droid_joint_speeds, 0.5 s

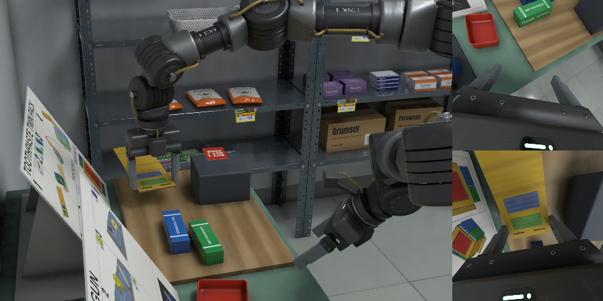R joints 93 31 -126 44 -66 25 15, 643 -465 73, 1 0 -100, -100 -4 0, 83. L joints 87 -6 -115 112 -48 -50 150, 435 -121 72, 47 -47 -74, -71 -71 0, 104. Torso joints 765. Base. Camera 919 712 699, -32 -85 -42, -94 35 2

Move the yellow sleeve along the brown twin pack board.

[0.17, 0.05, 0.34, 0.63, -0.25, -0.33, 0.61, 0.29, 0.00, 0.00, 0.00, 0.00, 0.00, 0.00, 0.00, 0.05, 0.000, 0.000, 0.000, 0.000]
